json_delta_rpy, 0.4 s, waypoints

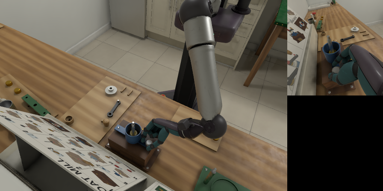R 697 84 105, 63 -33 -71, -46 -89 0, 12, tips 13 26 125, 15 61 125, 6 44 74, -10 40 66, -22 39 60. Base. Camera 1005 241 730, -58 -33 -74, -52 85 3

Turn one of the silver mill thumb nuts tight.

{"arm": {"position": {"x": -9.5, "y": 24.7, "z": -0.1}, "rotation": {"roll": -0.1, "pitch": 0.0, "yaw": -0.1}, "grip": 0.05, "thumb": {"thumb_x": 1.7, "thumb_y": 6.5, "thumb_z": -1.1}, "index": {"index_x": -0.6, "index_y": 0.8, "index_z": 0.1}, "middle": {"middle_x": -0.1, "middle_y": -0.2, "middle_z": -0.1}, "ring": {"ring_x": 0.0, "ring_y": 0.0, "ring_z": 0.8}, "little": {"little_x": 0.1, "little_y": 0.0, "little_z": 0.0}}, "base": {"forward": 0.2, "left": -0.5, "turn_left": -0.1}}
